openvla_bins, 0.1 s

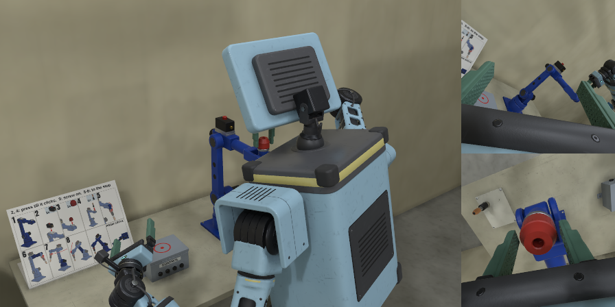R 120 -42 1735, 2 92 39, -87 20 -44, 54. L -267 221 1311, -9 -56 82, 82 -52 -26, 110. Base. Camera 1133, -1 -92 -39

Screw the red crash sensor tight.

128 128 128 128 128 128 125 128 128 128 128 128 128 255 128 128 128
